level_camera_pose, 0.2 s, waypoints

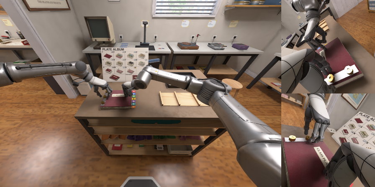R -107 474 497, -18 98 0, -63 -12 76, 0, tips 22 47 87, 19 50 134, 7 47 80, -11 44 72. L -260 462 491, -1 100 -1, -99 -1 -17, 36, tips 14 -24 134, 25 -76 135, 7 -77 135, -11 -44 70. Base. Head 0 42. Camera 516, 0 67 74, 100 0 0
R473618374482598500437488576000t500500500i500500500m500500500r500500500 L435616373499600499401499483036t500500500i500500500m500500500r500500500 B500500500 E500500

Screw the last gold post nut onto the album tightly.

R474620374482598500437489577000t500500501i500502500m499500499 L435616373500600500410500456034t500498500i500501500m500501500r500500502 E501500
